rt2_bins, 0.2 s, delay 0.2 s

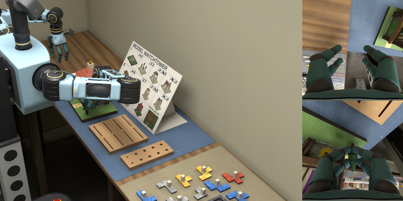R 316 -6 78, -16 39 -91, -92 -38 0, 1, tips 19 -10 129, 19 7 127, -19 15 131, -19 -14 131. L 329 319 190, 0 0 -100, 5 -100 0, 50, tips 19 33 131, 19 -33 131, -19 -33 131, -19 33 131. Base. Camera -499 -1705 1305, 48 69 -54, 82 -57 0

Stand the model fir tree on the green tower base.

0 128 128 128 128 128 128 255 128 119 131 128 141 134 128 140 134 128 116 135 128 128 128 128 128 128 141 128 128 128 128 128 128 128 128 128 128 128 128 128 128 128
